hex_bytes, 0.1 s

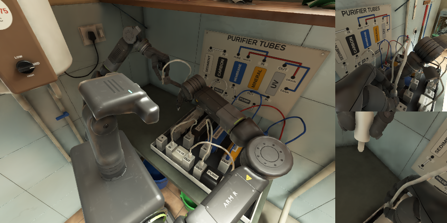R 54 461 595, -26 96 11, 25 -4 97, 6, tips 15 37 124, 24 57 125, 6 58 125, -10 42 56, -22 42 51. L -21 313 604, 12 81 -57, -98 3 -17, 2, tips 15 -35 125, 16 -58 126, 7 -45 63, -10 -44 56, -22 -42 51. Base. Camera 1569, 0 65 76, 100 0 0

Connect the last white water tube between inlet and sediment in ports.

7B37C57BF80A8037A0FFF80080080080080080080080080080080080080080080081C7F191C7A57F98A1FFF8077DA7ED80E81E7EC800800800800800800800800800800800800
